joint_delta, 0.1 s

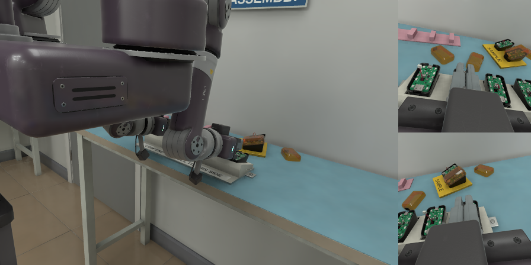R joints -21 44 85 77 21 -100 8, 400 -145 79, 97 -1 -23, -1 -100 1, 5. L joints -44 62 53 95 43 -99 20, 400 71 79, 98 0 -22, 0 -100 0, 5. Torso joints 780. Base. Camera -181 -448 302, 77 57 -30, 61 -79 8

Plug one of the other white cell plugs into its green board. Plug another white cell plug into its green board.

R511458487549482550493497 L514462492540469547491497 B500500500
